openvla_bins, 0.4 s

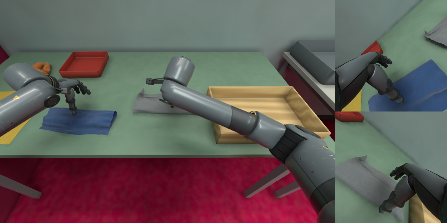R 20 -70 656, 0 64 77, 3 -77 64, 90, tips 17 -6 123, 28 100 125, 6 100 125, -17 100 121. L -359 -42 639, 1 64 77, -6 77 -64, 96, tips 17 10 123, 29 -104 124, 6 -104 125, -18 -103 121. Base. Head 0 49. Camera 537, 0 -66 -75

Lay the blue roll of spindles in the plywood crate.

108 135 134 127 129 128 238 128 128 128 128 128 128 128 128 128 128 128 128 111 143 120 126 129 129 255 128 128 128 128 128 128 128 128 128 128 128 128 128 128 128 128 128
